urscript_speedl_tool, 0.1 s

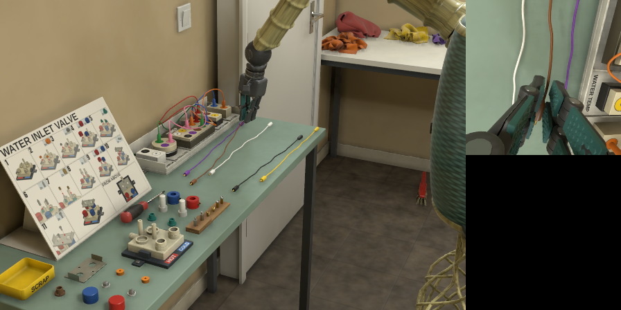R 48 835 2188, -14 98 10, -78 -17 60, 10. Base. Camera 906, 0 41 91, 100 0 0

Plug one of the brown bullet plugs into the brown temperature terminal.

speedl(in_tool([0.015, 0.074, -0.036, -0.66, -0.02, 0.83]), a=5)
rq_move(255)
set_base([0.000, 0.000, 0.00])
